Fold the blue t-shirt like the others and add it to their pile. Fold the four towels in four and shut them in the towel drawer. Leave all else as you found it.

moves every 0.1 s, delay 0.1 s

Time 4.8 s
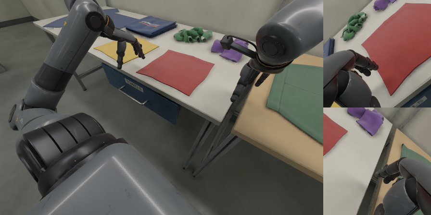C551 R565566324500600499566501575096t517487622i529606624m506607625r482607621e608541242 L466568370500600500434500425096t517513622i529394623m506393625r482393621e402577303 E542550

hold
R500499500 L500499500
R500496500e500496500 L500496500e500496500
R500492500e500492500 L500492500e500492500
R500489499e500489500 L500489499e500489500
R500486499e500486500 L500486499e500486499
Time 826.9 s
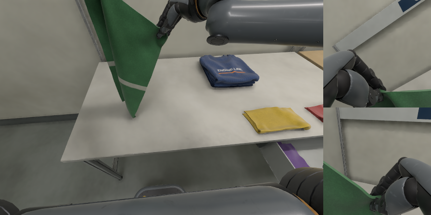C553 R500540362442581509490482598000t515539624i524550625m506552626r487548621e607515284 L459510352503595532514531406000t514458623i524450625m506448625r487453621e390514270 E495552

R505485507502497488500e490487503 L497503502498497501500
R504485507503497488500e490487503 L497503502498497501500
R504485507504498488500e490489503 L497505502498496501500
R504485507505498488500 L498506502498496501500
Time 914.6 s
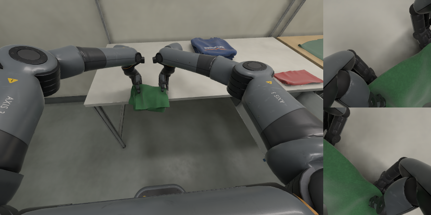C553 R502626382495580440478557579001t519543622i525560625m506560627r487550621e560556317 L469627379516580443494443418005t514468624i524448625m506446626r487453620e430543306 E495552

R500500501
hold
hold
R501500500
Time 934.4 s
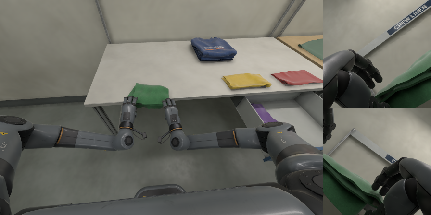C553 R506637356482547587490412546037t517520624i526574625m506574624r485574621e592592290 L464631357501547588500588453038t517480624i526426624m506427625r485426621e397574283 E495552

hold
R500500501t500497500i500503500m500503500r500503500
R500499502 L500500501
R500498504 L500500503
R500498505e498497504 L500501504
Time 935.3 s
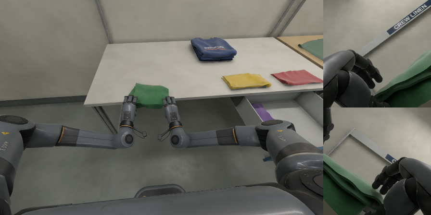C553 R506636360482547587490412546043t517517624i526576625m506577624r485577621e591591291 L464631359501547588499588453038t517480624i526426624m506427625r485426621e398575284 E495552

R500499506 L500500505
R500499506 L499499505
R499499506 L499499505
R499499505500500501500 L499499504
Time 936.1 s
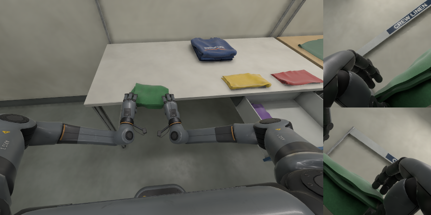C553 R506636364482547587491412546043t517517624i526576625m506577624r485577621e590591292 L463631363501547588499588453038t517480624i526426624m506427625r485426621e398574284 E495552

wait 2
Rt500506500i500495500m500495500r500495500 L500499500t500495500i500504500m500506500r500505500
R500499500
Rt500506500i500495500m500495500r500495500 L500498501t500495500i500504501m500506500r500505500
R500499501t500505500i500495500m500495500r500495500 L500498501t500495500i500504501m500506500r500505500
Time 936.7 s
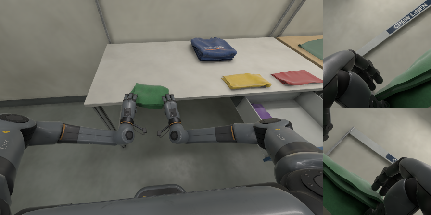C553 R506636364482547587491412546033t517523624i526572625m506572624r485572621e590590292 L463631363501547588499588453029t517476624i526430625m506432625r485431621e398574284 E495552

R500499500t500504500i500495500m500495500r500495500 L500498501t500495500i500505500m500506500r500505500
R500498500500500499500t500504500i500495500m500495500r500495500 L500498500499500499500t500495500i499507500m500506500r500505500
Rt500504500i499495500m500495500r500495500 L500497500t500495500i499507500m500506500r500505500
R500499500t500504500i499494500m500495500r500495500 L500497500500500500500t500495500i499506500m500506500r500505500
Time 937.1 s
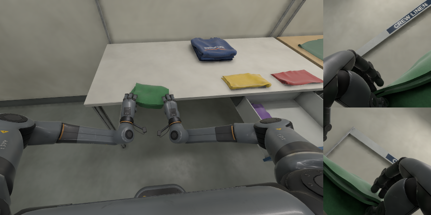C553 R506635364482547587490412546023t517527624i525566625m506567625r486566621e591590293 L463630363501548588500588452016t517470624i525437625m506440625r486437621e397573284 E495552

R500499500t500504500i499494500m500495500r500495500 L500498501t500495499i499507499m500506499r500505500
Rt500505500i499494500m500495500r500495500 Lt500494499i499507499m500506499r500505500
R500499500t500505500i499493500m500494500r500495500 L499499500t500494500i499506500m500506500r500505500
Rt500505500i499493500m500494500r500495500 Li499506500m500506500r500505500
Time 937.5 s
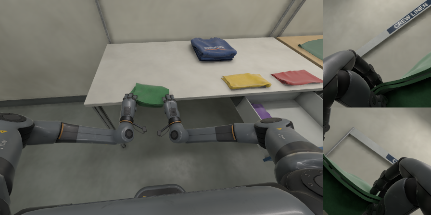C553 R506635364482547587490412546013t517531624i525561626m506561625r486560621e591590293 L463629364501547588500588453007t517467624i524443625m506445625r487443621e397573284 E495552

Rt500506499i499492499m500494499r500495500 L500499500t500499499i499507499m500507499r500505500
Rt500507499i499490499m500493499r500495500 Lt500499499i499509498m500507498r500505500
Rt500503499i499490498m500492499r500495500 Lt502479493i499511495m500507496r501506500
Ri500495498m500495498r500495500 Lt504463485i499518491m500510494
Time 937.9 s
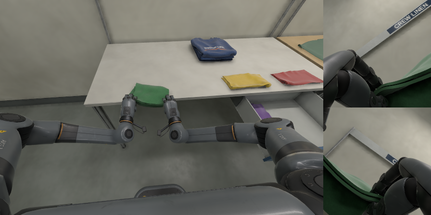C553 R506635364482547587490412546009t517531625i524556626m506558626r487554621e591590293 L463629364501547588500588453005t516470624i524448625m506449626r487450621e397573284 E495552

Rt502520494i499486495m500493496r501493500 Lt507452476i498523487m500513492
Rt504536485i498478490m500489493
Rt507546476i498472486m500485492 Lm500515491
Li498525487
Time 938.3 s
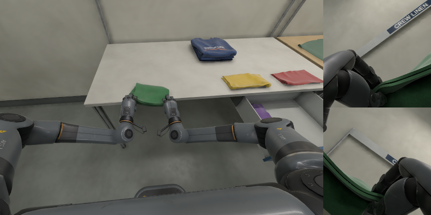C553 R506634364482546587491411545005t516535624i524555626m506559626r487547621e591590293 L463629364501547588500588453002t516465624i524447625m506447626r487452621e397573284 E495552

Rt506541477 Li498526487m500516491
Ri498471486 L500501501t507457476
hold
Rt506541478 Lt507456476i498527486m500517491
hold
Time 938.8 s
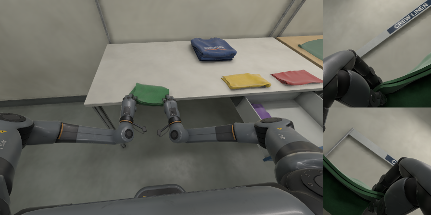C553 R506634364482546587491411545004t517536623i524554626m506559626r487547621e591590293 L463629364501547588500588453001t516464624i524447625m506447626r487452621e397573284 E495552

Rt507541477i498471485m500482491
hold
L500501501
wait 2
L500500501
hold
R500502501 L500499501
R500500501498500499500 L500498501499500500500
R500497501497500499500 L500495501498500500500
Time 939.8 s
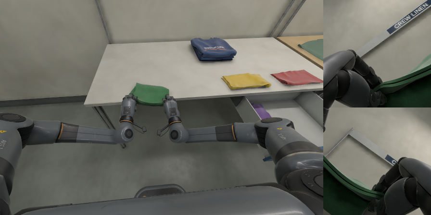C553 R506633364483547587490412546004t517536623i524554626m506559626r487547621e591589293 L463629364501548588500588452001t516464624i524447625m506447626r487452621e397573284 E495552

R501493501496500500500 L500493501498500500500e498491502
R501490502496500499500 L500491502497500500500
R501488503496500499500 L500489502497500500500
R500486503496500499500 L500488502497500500500
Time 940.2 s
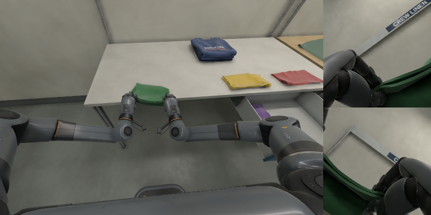C553 R506630365483552584490414551003t517536623i524554626m506558626r487547621e594587293 L463625364501551586500586449001t516464624i524447625m506447626r487452621e395569284 E495552

R500486503495500499500e506488504 L499489503495500501500
R499486504494500499500 L499489504494500501500
R500486505494500499500 L500488504494500500500
R499486505493500498500 L500488504493500500500
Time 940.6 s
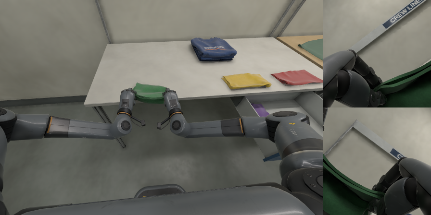C553 R506624366484559579488419558003t517536623i524554626m506558626r487547621e596582294 L463620366501558581499581442001t516465624i524447625m506447626r487452621e393564283 E495552

R500486507493500498500 L499488505493500500500
R499487507493500499500m500483492 L499489505493500500500
R499488507494500499500 L499490505493500500500
R499490506495500499500 L499490505495500500500
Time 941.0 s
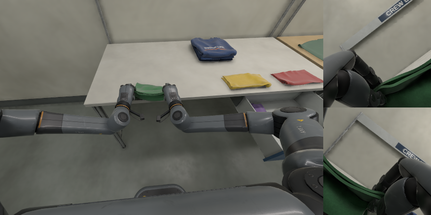C553 R505618369485567572487426566003t516536623i524554626m506557626r487547621e598578295 L463616368501567575499575433001t516465624i524447625m506447626r487452621e391558282 E495552

R500493504496500499500t507542477 L499493503496500500500e500491501
R500496502i498471485 L500496502
R500498501 L500498501499500500500
hold
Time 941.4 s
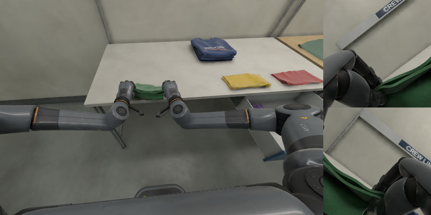C553 R505617370486570570486429569003t516536624i524554626m506557626r487547621e598576296 L463614369501569572499572431001t516465624i524447625m506447626r487452621e390556282 E495552

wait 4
L499500499
hold
L500500499
hold
